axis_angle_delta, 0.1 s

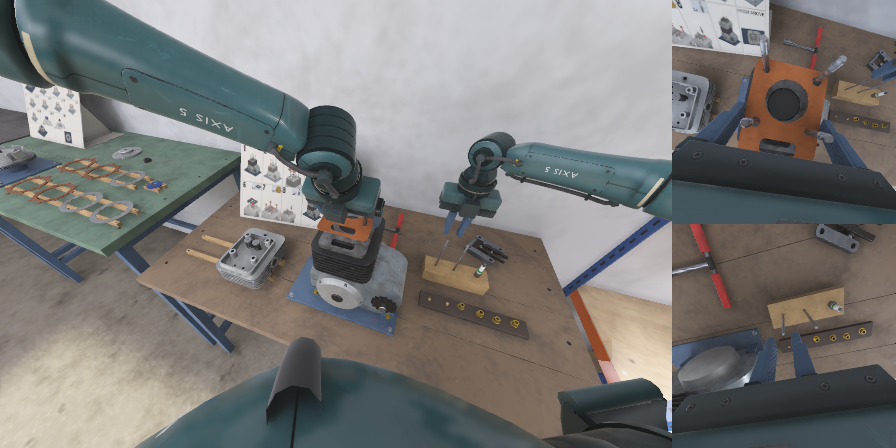R 475 -356 185, 0 -1 -100, -45 -89 1, 20. L 439 -77 299, 45 -22 -86, -46 -89 -1, 100. Base. Head -7 43. Camera 112 -11 582, 73 -9 -68, -13 -99 0

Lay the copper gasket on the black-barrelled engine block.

left position: -0.1 0.1 -1.8; rotation: -0.18 0.73 -0.66 0.1; gripper: 9.3
base: 0.0 0.0 0.0
head: 0.2 0.0
